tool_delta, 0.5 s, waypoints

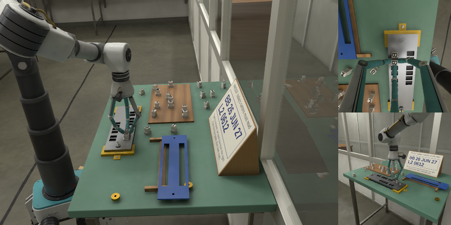R -191 635 976, -1 100 -6, -86 2 51, 12, tips 0 -15 198, 13 7 199, -6 4 196. Base. Camera 680, -3 50 86, 100 5 0

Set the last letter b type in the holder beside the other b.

R500500505500500500488t501507498i491492496m501498499 B500500500
